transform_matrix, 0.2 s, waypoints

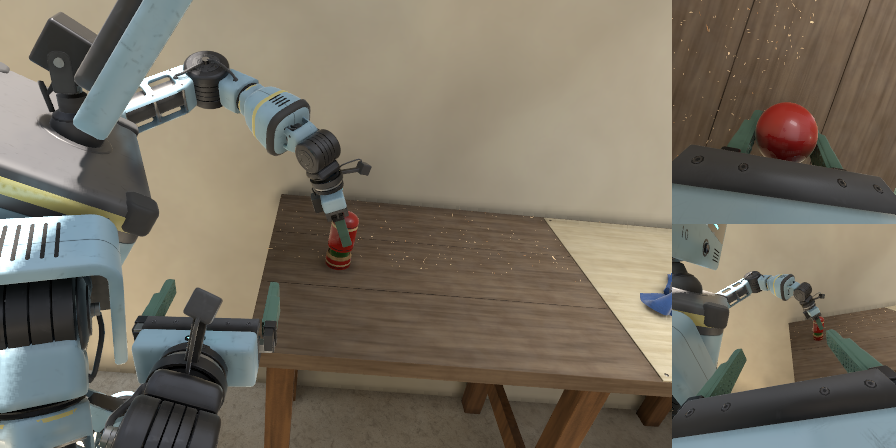R 266 -296 286, 41 91 -7, 91 -41 6, 110. L 619 73 85, 34 -10 -93, -30 -95 0, 58. Base. Camera 179 -729 647, 40 76 -51, 91 -41 10
right matrix: -0.024 0.912 0.410 0.266 0.088 -0.407 0.909 -0.296 0.996 0.058 -0.070 0.286; gripper: 0.110
left matrix: 0.890 -0.300 0.343 0.619 -0.281 -0.954 -0.104 0.073 0.358 -0.004 -0.934 0.085; gripper: 0.058
base: 0.000 0.000 0.000

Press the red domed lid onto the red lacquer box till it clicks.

right matrix: -0.025 0.912 0.410 0.266 0.088 -0.406 0.909 -0.296 0.996 0.058 -0.070 0.286
left matrix: 0.903 -0.300 0.309 0.622 -0.284 -0.954 -0.097 0.071 0.324 0.000 -0.946 0.067; gripper: 0.048
